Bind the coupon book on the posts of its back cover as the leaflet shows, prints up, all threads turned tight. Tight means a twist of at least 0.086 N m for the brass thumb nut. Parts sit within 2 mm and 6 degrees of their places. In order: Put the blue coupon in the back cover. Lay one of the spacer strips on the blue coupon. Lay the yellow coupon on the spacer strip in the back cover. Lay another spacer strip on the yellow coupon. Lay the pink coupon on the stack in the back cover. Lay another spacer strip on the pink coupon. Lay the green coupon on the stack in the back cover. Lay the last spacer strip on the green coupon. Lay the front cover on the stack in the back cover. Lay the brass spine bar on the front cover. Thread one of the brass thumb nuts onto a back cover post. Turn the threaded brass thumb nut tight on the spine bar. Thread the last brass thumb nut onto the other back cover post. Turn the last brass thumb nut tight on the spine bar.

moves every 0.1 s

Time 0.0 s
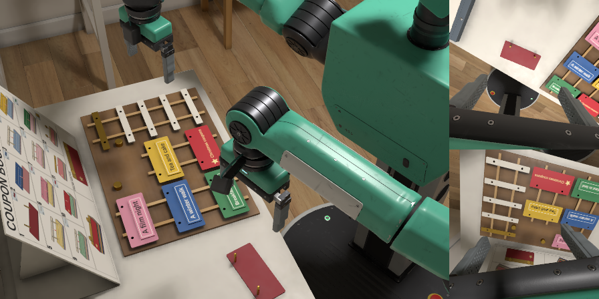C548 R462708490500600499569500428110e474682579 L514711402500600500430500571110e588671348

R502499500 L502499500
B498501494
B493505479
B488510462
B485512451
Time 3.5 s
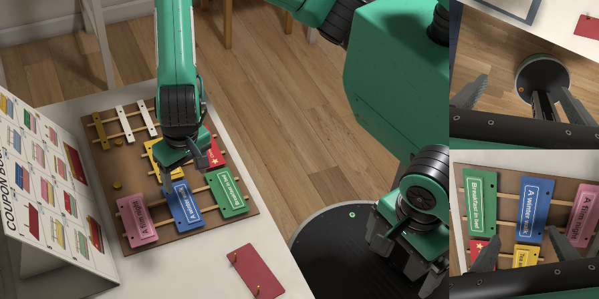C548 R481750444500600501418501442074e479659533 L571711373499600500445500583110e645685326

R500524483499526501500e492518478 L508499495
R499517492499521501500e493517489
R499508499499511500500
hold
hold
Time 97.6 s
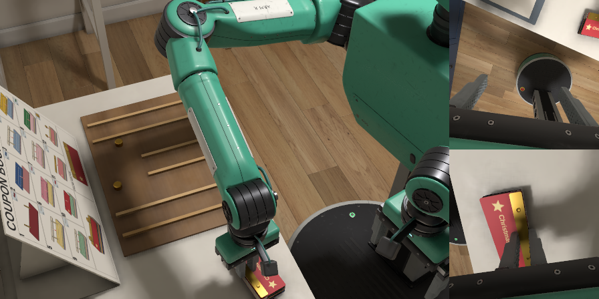C548 R512760399500600500415500447015e483679484 L572711372500600500445500583110e647685326

R500499501500500500510
R500499501500500500508
R501498501
R501493502
R499488502500500500511
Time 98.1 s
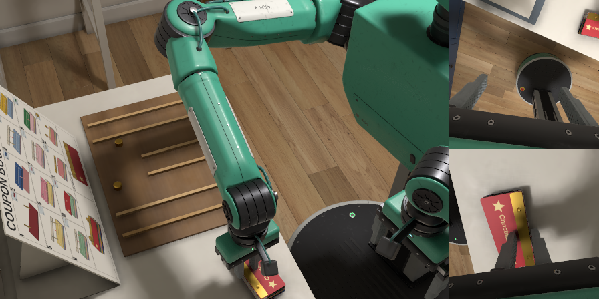C548 R512759399500600500415500447023e483679484 L572711372500600500445500583110e647685326

R493485506500501500500
R486484512500502500500
R476486521500503500500
R467490529500503500500e488494533
R461493533500503500500e488495537
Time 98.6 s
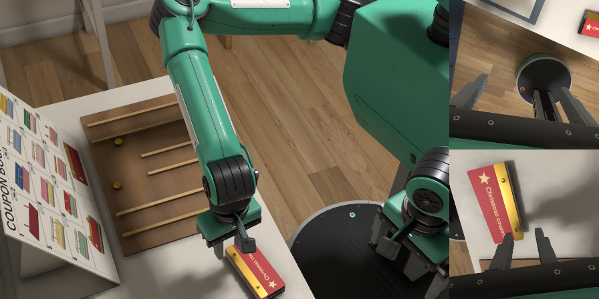C548 R502752407500600500413500451034e479675496 L572711372500600500445500583110e647685326

R459494534500503500500
R459496534500503500500
R459498534500502500500
R459500534500502500500
R458501535500503500500
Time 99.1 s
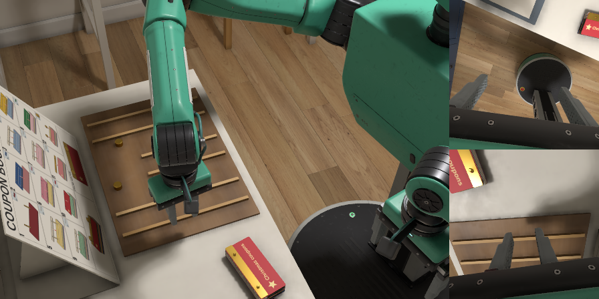C548 R478750426500600500411500455034e473676517 L572711372500600500445500583110e647685326

R458501535500503501500e496504531
R459502534501503501500e498503528
R460503533500503500500e498506526
R460505533500503500500
R462506531500502500500
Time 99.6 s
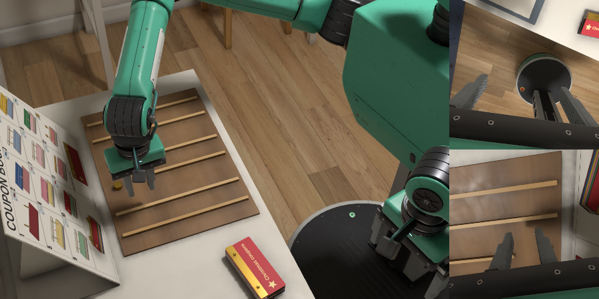C548 R455752444500600500408500460034e472679535 L572711372500600500445500583110e647685326

R467508528500502500500
R476509521500503501500
R485509513500503501500
R493506506
hold
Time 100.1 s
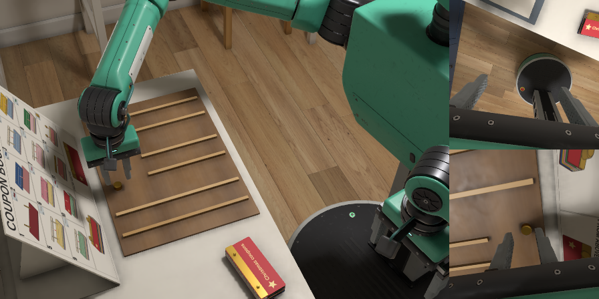C548 R443757454500600500407500464034e472684541 L572711373500600500445500583110e647685326

hold
R501498501
hold
hold
R501499500
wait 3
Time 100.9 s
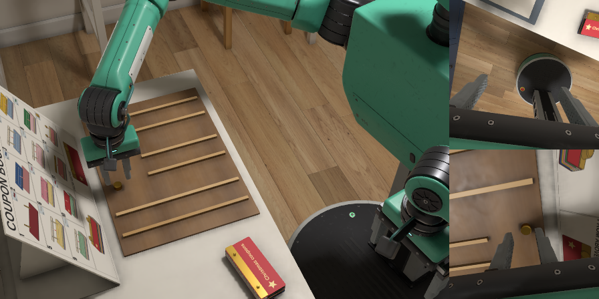C548 R443757454500600500407500464034e472683541 L572711372500600500445500583110e647685326

R499506500
R498513500
R499514501
R500510501
R501506501
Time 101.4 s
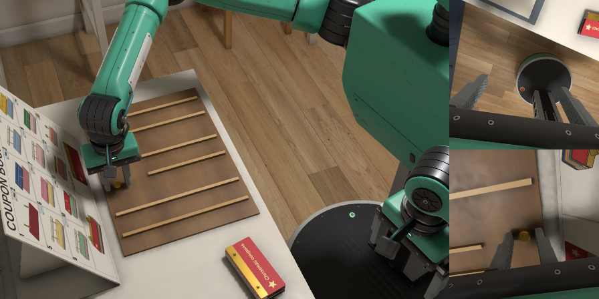C548 R442763454500600500407500464034e471686540 L572711372500600500445500583110e647685326

R501502500500500500474
hold
hold
R500499501
R500498501
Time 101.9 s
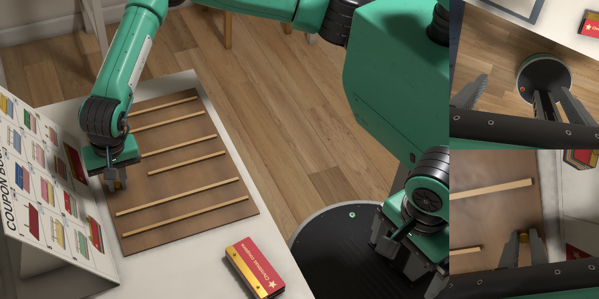C548 R442764454500600500407500464016e471687540 L572711372500600500445500583110e647685326

R501493501
R502487500500498500500e501493497
R507485495500485500500e501492494
R514484489500472500500
R524485480500467500500
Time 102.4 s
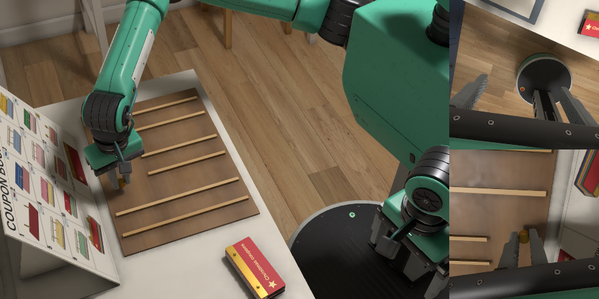C548 R446757450500600500421500439016e471683539 L572711373500600500445500583110e647685326

R533487473500466500500
R538489468500465499500
R540491466500465499500e500496469
R540493466500466500500e501496467
R541494466500466500500e502499466
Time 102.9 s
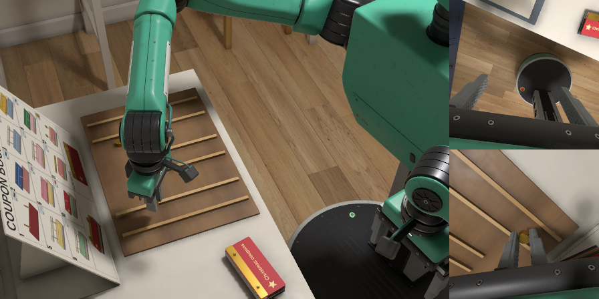C548 R467752431500600500476500403016e471681525 L572711372500600500445500583110e647685326

R541495466500466499500e504499463
R540496466500466499500
R540496465499466500500
R541497465499466500500
R541498466500465499500
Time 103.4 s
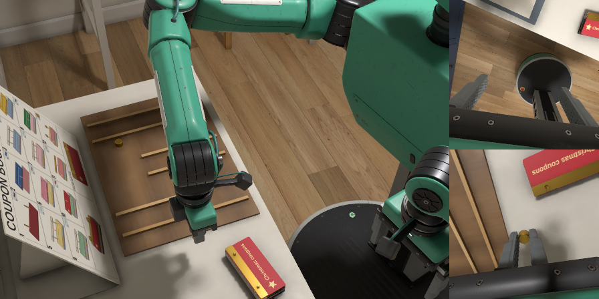C548 R490751411500600500542500409016e475681505 L572711372500600500445500583110e647685326

R540499467500465499500
R540500466499466500500e515502458
R540501466499466500500
R538503469500466500500
R533505473500466500500
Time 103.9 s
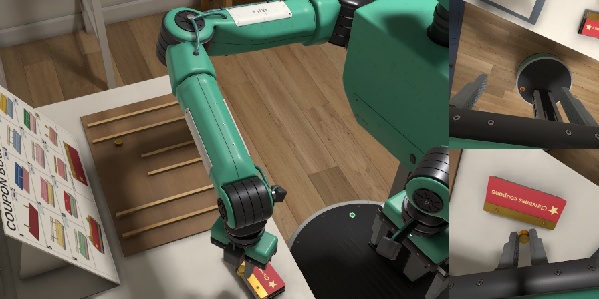C548 R512752392500600501589501454016e483684482 L573711372500600500445500583110e647685326

R524506480499465500500
R515507488499468499500
R507505495500481499500
R502501500500494500500
hold
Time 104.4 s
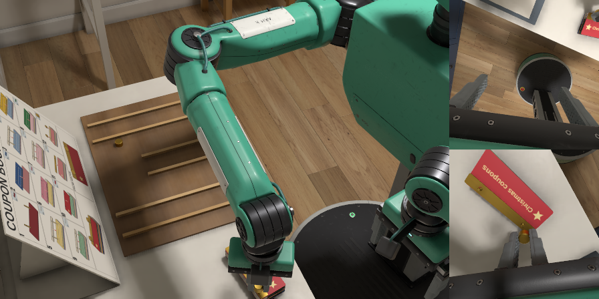C548 R517755387500600500600500491016e486688475 L572711372500600500445500583110e647685326

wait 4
R500499502
hold
hold
hold
R501502506
R501505510
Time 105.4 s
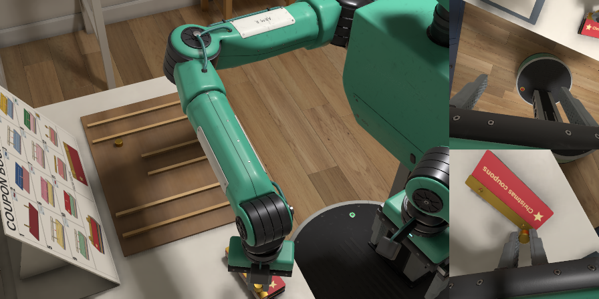C548 R517755388500600500600500490016e486688475 L572711372500600500445500583110e647685326

R500505508
R500504503
R501503501
R501503501
R501504501
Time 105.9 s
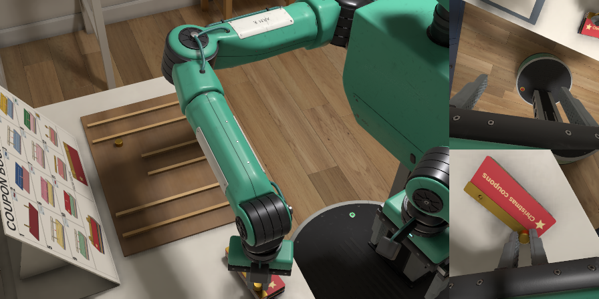C548 R517758390500600500600500490016e485689476 L572711372500600500445500583110e647685326

R501504502
hold
R501504502500503500500
R501504501500524500500
R501504501500547500500e502495499
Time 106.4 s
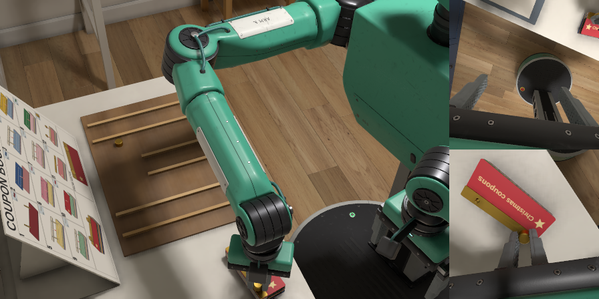C548 R517758390500600500597500475016e485689476 L572711372500600500445500583110e647685326

R501504501500557501500
R501504501500558501500
R500504501500558500500
R500504501500559500500
R500504502500559501500e503492498
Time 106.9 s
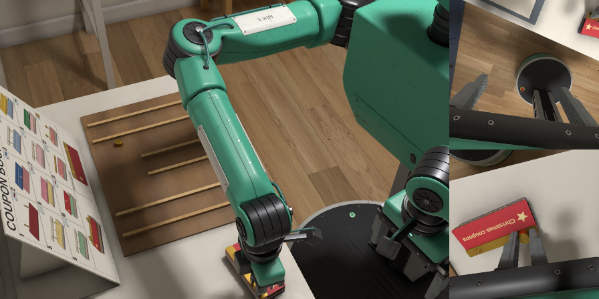C548 R518758390500600501521500402016e486685476 L572711372500600500445500583110e647685326

R500504502499559501500e504490497
R500504502500559501500e504492497
R500504502500558501500e504493497
R500504502500558501500e504493497
R500504502500559501500e505491497
